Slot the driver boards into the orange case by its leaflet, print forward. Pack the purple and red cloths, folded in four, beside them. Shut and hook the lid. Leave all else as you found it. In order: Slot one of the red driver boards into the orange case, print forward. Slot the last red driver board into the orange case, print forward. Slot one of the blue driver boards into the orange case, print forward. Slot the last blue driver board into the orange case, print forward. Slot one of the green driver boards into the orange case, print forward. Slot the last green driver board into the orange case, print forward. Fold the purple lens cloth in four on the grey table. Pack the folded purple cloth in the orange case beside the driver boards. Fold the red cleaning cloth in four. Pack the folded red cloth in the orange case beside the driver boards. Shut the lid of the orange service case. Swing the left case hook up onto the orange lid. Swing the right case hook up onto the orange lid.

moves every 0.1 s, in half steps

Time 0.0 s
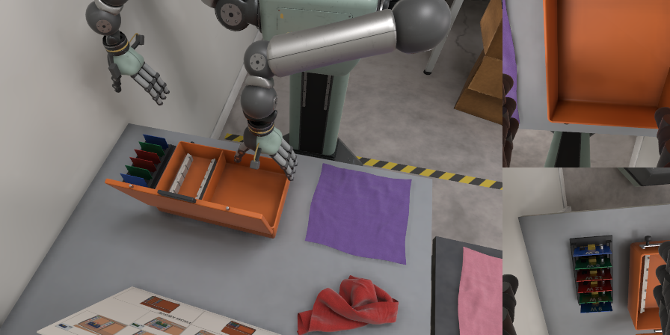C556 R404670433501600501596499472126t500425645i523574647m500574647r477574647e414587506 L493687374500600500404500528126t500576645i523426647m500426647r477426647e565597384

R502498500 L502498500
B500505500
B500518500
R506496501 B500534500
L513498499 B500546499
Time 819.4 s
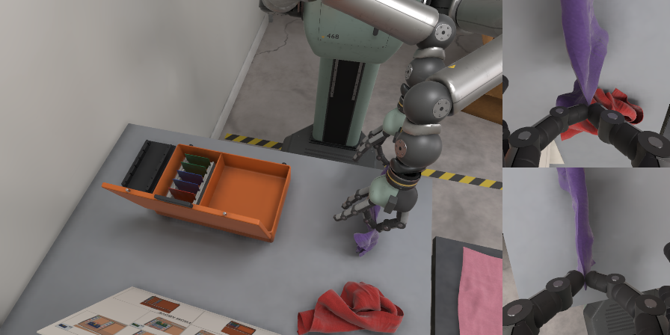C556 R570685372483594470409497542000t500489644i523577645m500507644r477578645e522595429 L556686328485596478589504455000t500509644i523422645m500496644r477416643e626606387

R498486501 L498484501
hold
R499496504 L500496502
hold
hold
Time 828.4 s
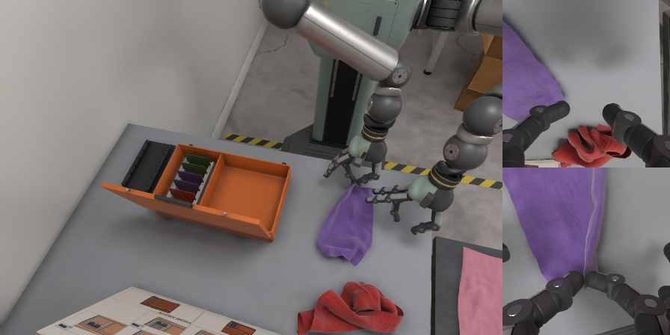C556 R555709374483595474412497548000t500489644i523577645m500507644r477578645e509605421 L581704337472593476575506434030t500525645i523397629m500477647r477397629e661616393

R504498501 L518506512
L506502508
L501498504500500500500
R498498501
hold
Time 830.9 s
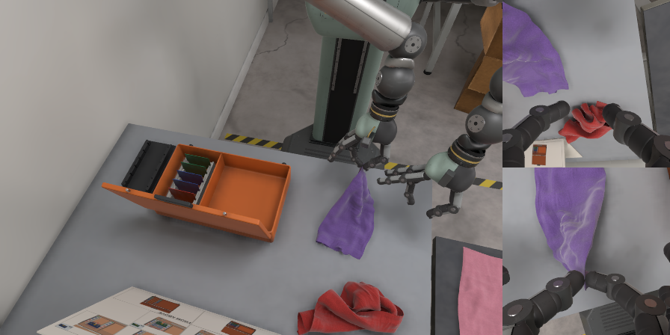C556 R555689374483595474412497548000t500489644i523577645m500507644r477578645e509585422 L583685339472593476574505433030t500525645i523397629m500477647r477397629e664597395

hold
hold
hold
hold
hold
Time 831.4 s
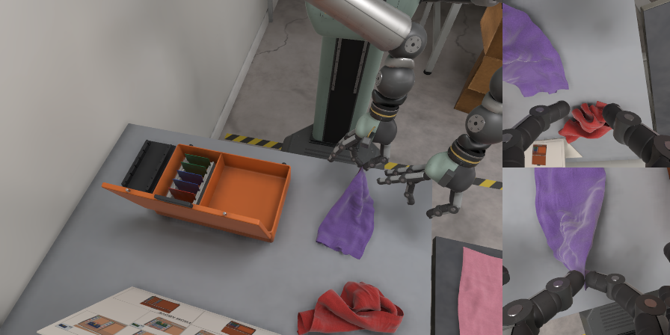C556 R555689374483595474412497548000t500489644i523577645m500507644r477578645e509585422 L583685339472593476574505433030t500525645i523397629m500477647r477397629e664597395

hold
hold
R498498501
R496498499 B498500500
R495498495 B496500500
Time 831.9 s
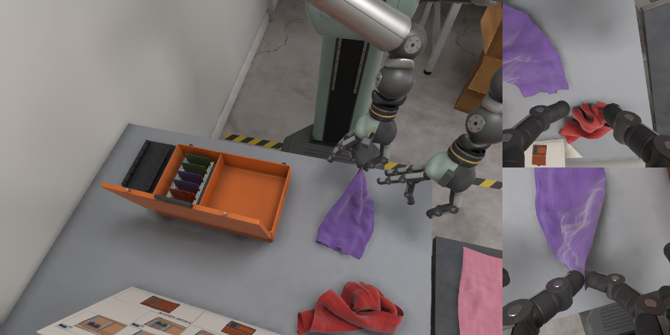C556 R555689373483595474412497548000t500489644i523577645m500507644r477578645e509585422 L583685339472593476574506433030t500525645i523397629m500477647r477397629e664597395

R496498491 B493500500
R494496488 B492500500
R493498486 B491500500
R493498484 B490500500
R491500484 B490500500
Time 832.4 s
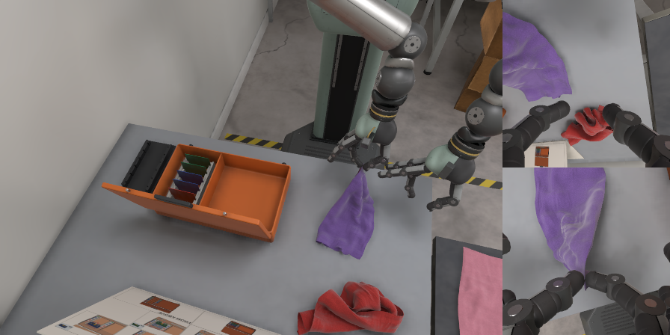C556 R555689374483595474412497548000t500489644i523577645m500507644r477578645e511586426 L585685344472593476574505433030t500525645i523397629m500477647r477397629e665597399

R493498486 B491500500
R494498488 B492500500
R496498491 B494500500
R497498495 Li500501501 B496500500
hold
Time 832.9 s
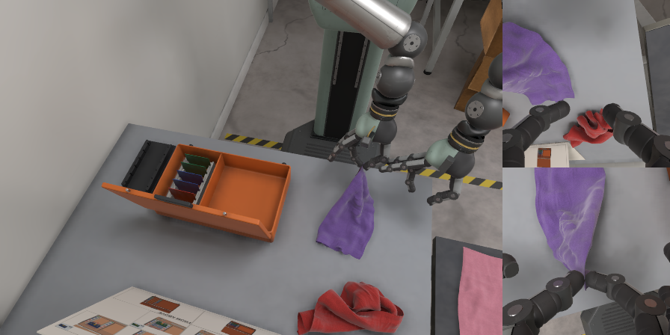C556 R555689374483595474412497548000t500489644i523577645m500507644r477578645e512586429 L586685347472593476574505433030t500525645i523398630m500477647r477397629e666597403

R498500501 Li500500499
R498498501
R498498500 Li500498498 B499500500
R498498500 Li500498498
R498498501 B498500500
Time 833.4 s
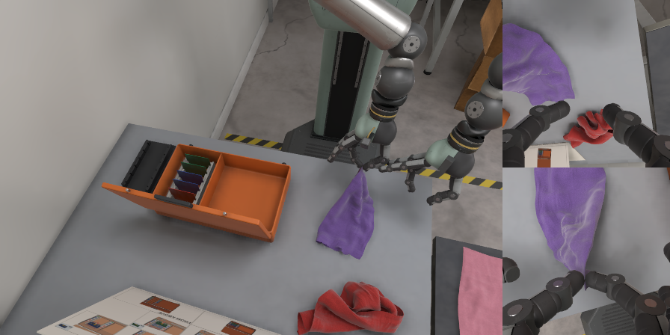C556 R555689373483595474412497548000t500489644i523577645m500507644r477578645e512587429 L586685347472593476574505433030t500525645i523401632m500477647r477397629e666597403

R498498500 Li500496496 B497500500
R497498497 Li500497497 B497500500
R497498497 Li500497498 B497500500
R495498495 B497500500
R497498495 Li500496496 B496500500
